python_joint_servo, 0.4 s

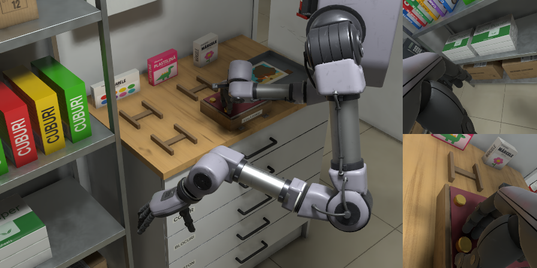R joints -12 -1 95 -37 -71 74, 361 -355 75, -1 0 -100, 40 -92 -1, 30, tips 15 25 124, 22 69 125, 5 70 125, -11 40 64, -27 38 57. L joints -20 23 123 14 -65 14, 381 348 179, 0 0 -100, -100 0 0, 96, tips 15 12 123, 26 -105 124, 5 -106 125, -16 -106 122, -40 -102 103. Torso joints 781. Base. Camera 66 1365 1239, 18 -79 -59, -98 -22 0
right.servo_j([-0.204, -0.022, 1.660, -0.643, -1.240, 1.300])
right.gripper.move(0.030)
right.move_thumb(0.015, 0.025, 0.124)
right.move_index(0.022, 0.069, 0.125)
right.move_middle(0.005, 0.070, 0.125)
right.move_ring(-0.011, 0.040, 0.064)
right.move_little(-0.027, 0.038, 0.057)
left.servo_j([-0.345, 0.403, 2.146, 0.241, -1.131, 0.238])
left.gripper.move(0.096)
left.move_thumb(0.015, 0.012, 0.123)
left.move_index(0.026, -0.105, 0.124)
left.move_middle(0.005, -0.106, 0.125)
left.move_ring(-0.016, -0.106, 0.122)
left.move_little(-0.040, -0.102, 0.103)
torso.move(0.781)
base.move(0.000, 0.000, 0.000)

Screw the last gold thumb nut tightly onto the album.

right.servo_j([-0.364, 0.207, 1.833, -0.054, -0.858, 0.424])
right.move_index(0.022, 0.069, 0.126)
right.move_middle(0.005, 0.070, 0.124)
right.move_ring(-0.011, 0.040, 0.066)
right.move_little(-0.027, 0.037, 0.059)
left.servo_j([-0.345, 0.402, 2.146, 0.240, -1.130, 0.238])
